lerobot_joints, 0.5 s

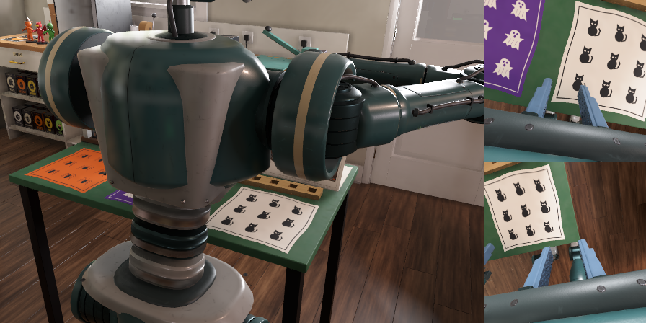R joints 92 44 -88 139 82 -93 95, 320 -130 246, 20 0 -98, 0 -100 0, 40. L joints 71 40 -106 137 34 -89 104, 331 122 108, 43 1 -90, 1 -100 -1, 40. Torso joints 459. Base. Camera -526 -364 634, 82 38 -42, 43 -90 2
{"right_j1.pos": 91.5, "right_j2.pos": 43.9, "right_j3.pos": -87.6, "right_j4.pos": 139.1, "right_j5.pos": 81.9, "right_j6.pos": -92.6, "right_j7.pos": 94.9, "right_grip.pos": 37, "left_j1.pos": 70.6, "left_j2.pos": 39.8, "left_j3.pos": -106.3, "left_j4.pos": 137.1, "left_j5.pos": 33.7, "left_j6.pos": -88.8, "left_j7.pos": 104.2, "left_grip.pos": 37, "t1.pos": 459.2, "forward.pos": 0.0, "left.pos": 0.0, "turn_left.pos": 0.0}

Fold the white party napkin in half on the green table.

{"right_j1.pos": 79.6, "right_j2.pos": 37.0, "right_j3.pos": -104.2, "right_j4.pos": 142.3, "right_j5.pos": 47.6, "right_j6.pos": -91.4, "right_j7.pos": 108.4, "right_grip.pos": 37, "left_j1.pos": 65.9, "left_j2.pos": 37.4, "left_j3.pos": -112.2, "left_j4.pos": 136.4, "left_j5.pos": 20.9, "left_j6.pos": -90.6, "left_j7.pos": 109.2, "left_grip.pos": 37, "t1.pos": 458.4, "forward.pos": 0.0, "left.pos": -0.1, "turn_left.pos": 0.0}
